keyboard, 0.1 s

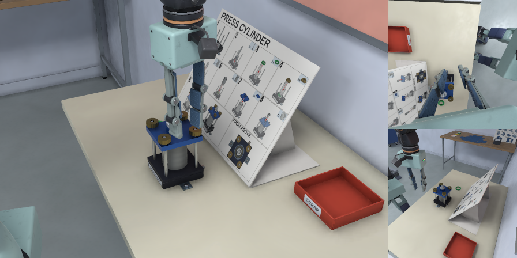R -19 436 716, 0 100 0, -74 0 -67, 37. Base. Camera 1474, -1 54 84, 100 1 0

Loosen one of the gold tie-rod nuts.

> a9 w20 e6
